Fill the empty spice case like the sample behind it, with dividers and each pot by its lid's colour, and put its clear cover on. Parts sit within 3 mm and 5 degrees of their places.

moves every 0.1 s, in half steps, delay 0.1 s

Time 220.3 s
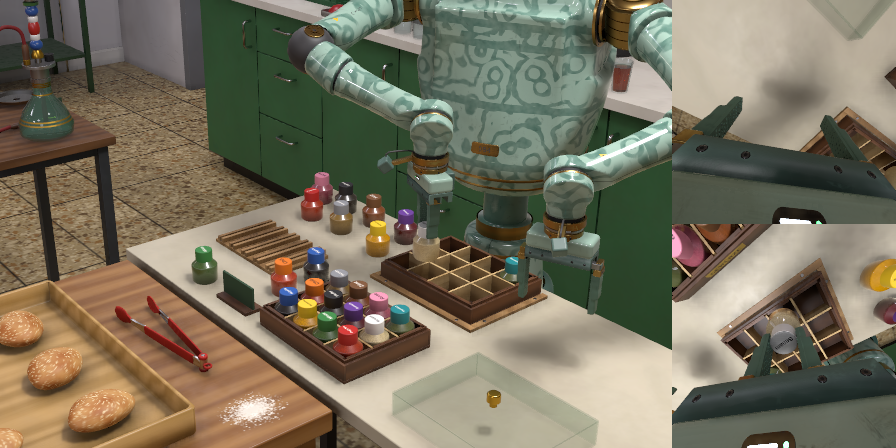C525 R547704674500600501469500595033e490625713 L595709614500600500413500549110e657630641

R599498462
R592506466
R577514472
R546524481
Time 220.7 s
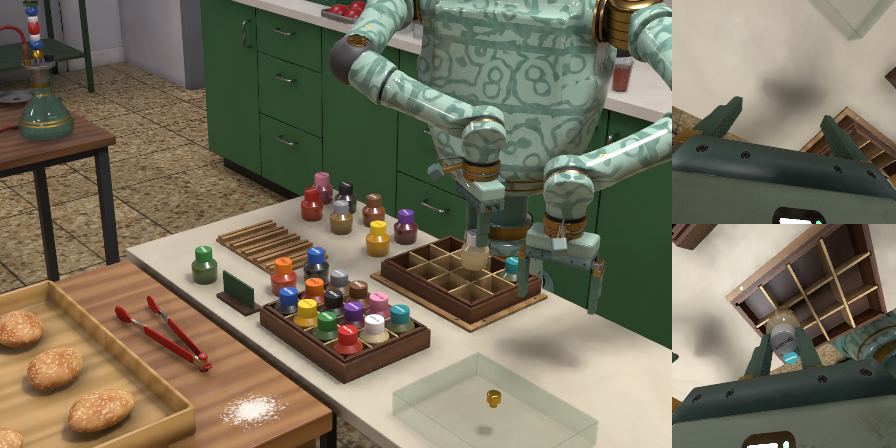C525 R569704666500600501469499595033e510627703 L595709614500600500413500549110e657630641

R516530491
R502520499
hold
hold
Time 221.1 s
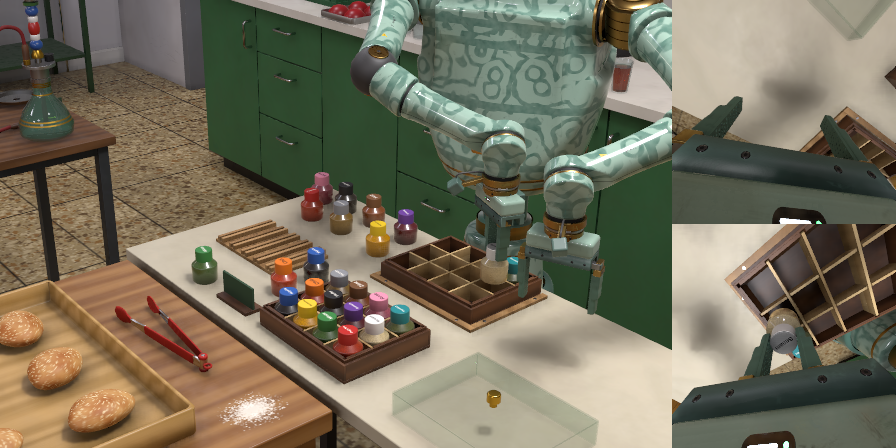C525 R575710663501600500469500595033e518632702 L595709614500600500413500549110e657630641

hold
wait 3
R498500501
hold
hold
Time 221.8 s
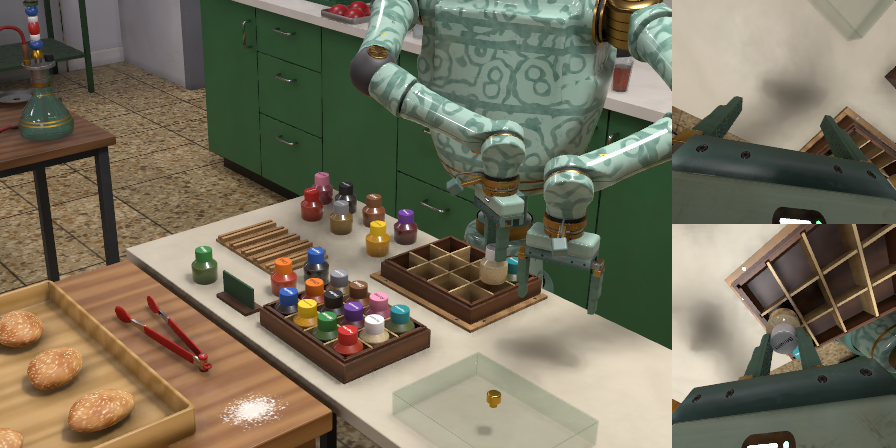C525 R575710663501600500469500595033e518632702 L595709614500600500413500549110e657630641

R501498502
hold
R501500502
R501506502
R502512501
R502514501
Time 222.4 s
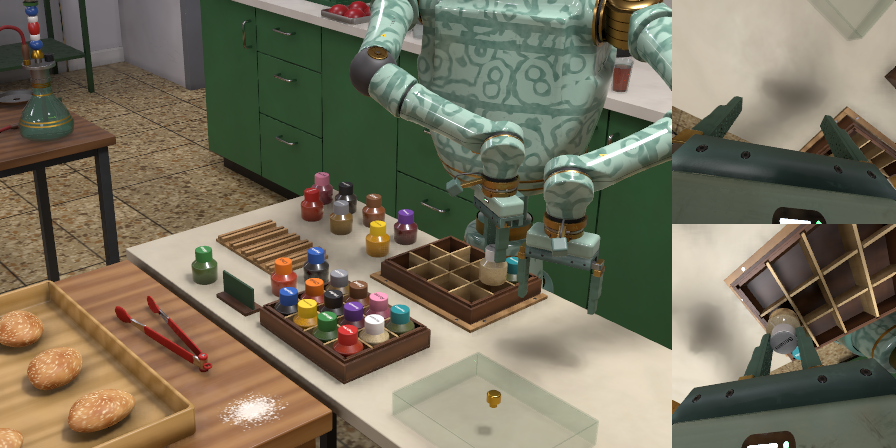C525 R575711663501600500469500595033e518632702 L595709614500600500413500549110e657630641

R500518500
R500524500
R501530502
R501532502
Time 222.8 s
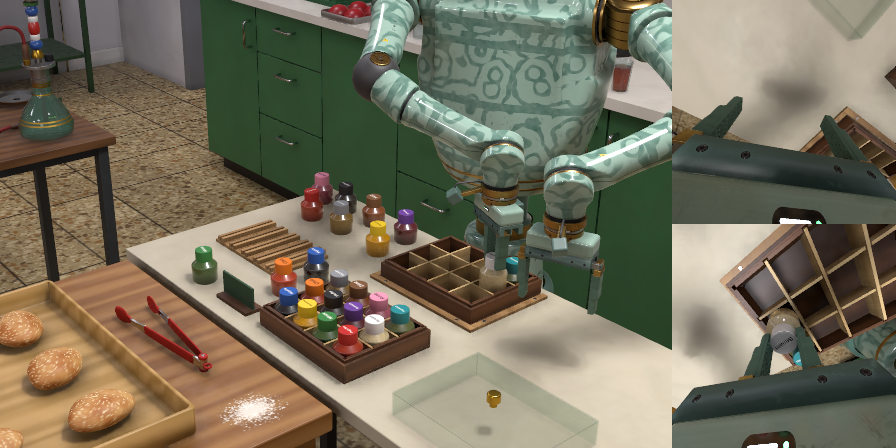C525 R575715663500600500469500595033e519636703 L595709614500600500413500549110e657630641

R501528502
R502516501
R500506500
hold
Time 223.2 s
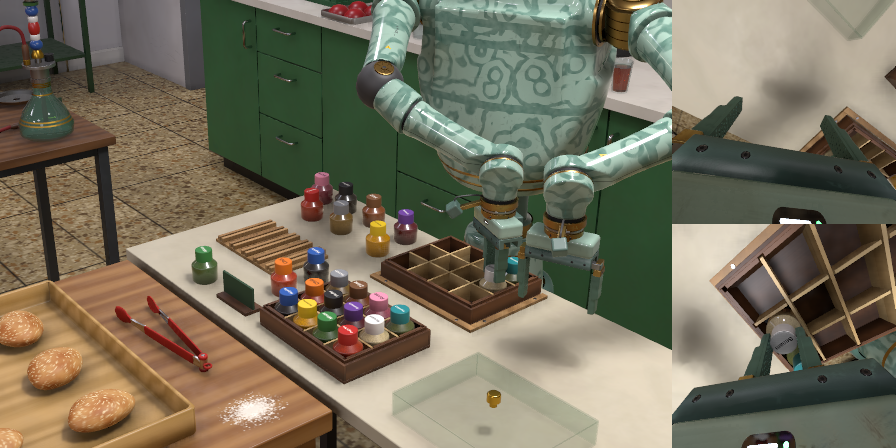C525 R575721663501600500469500595033e521639704 L595709614500600500413500549110e657630641

hold
R500502500500500500511
hold
hold
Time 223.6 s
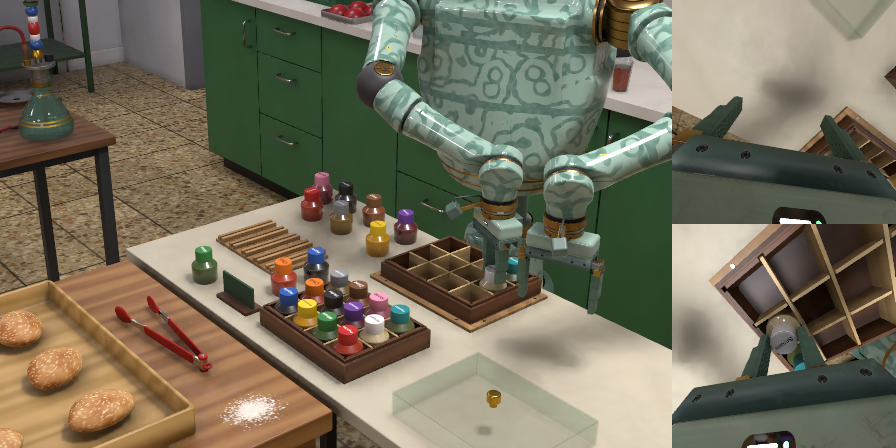C525 R575721663501600500469500595044e521640704 L595709614500600500413500549110e657630641

hold
R501490502
R501472502
R496448501500500500511e484460488
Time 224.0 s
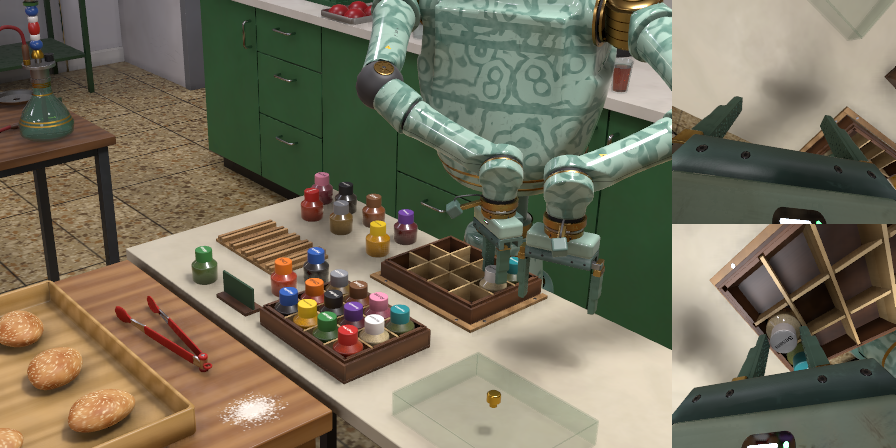C525 R575720663501600500469500595044e521639704 L595709614500600500413500549110e657630641

R494422500
R476418505
R445432511
R417460515
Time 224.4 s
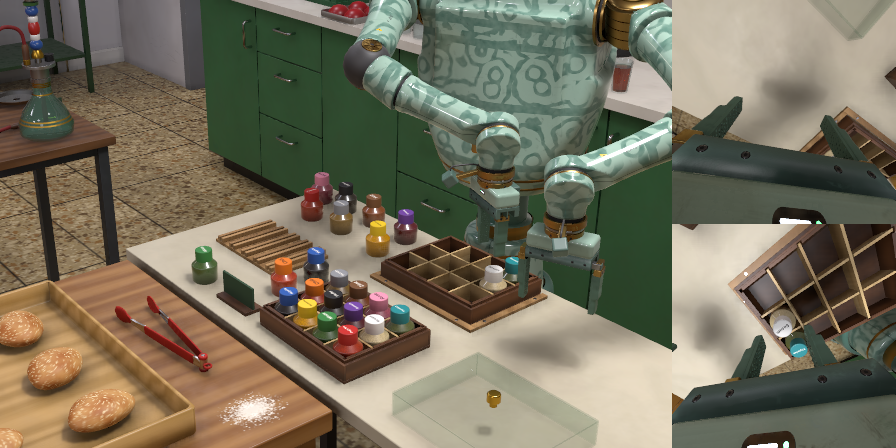C525 R571704664501600500469501595055e515629702 L595709614500600500413500549110e657630641

R399484516
R391496520
R391498520
R391500520
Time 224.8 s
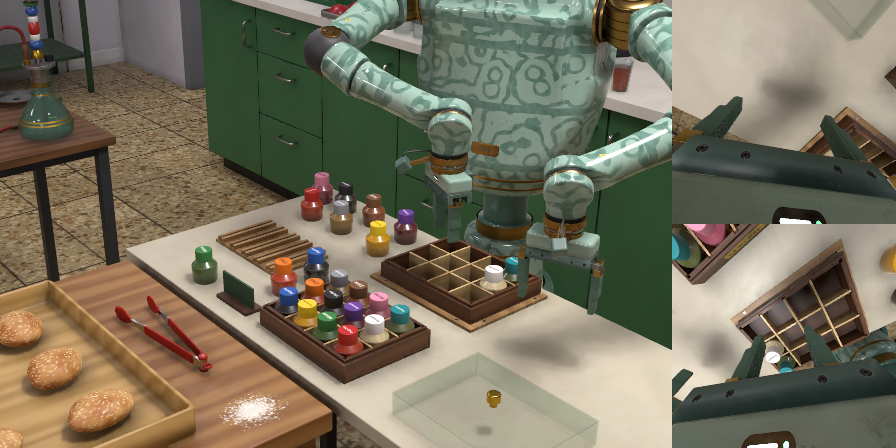C525 R549701668501600500469501595055e496624709 L595709614500600500413500549110e657630641

R389500521
R391500520
R393500518
R393500518
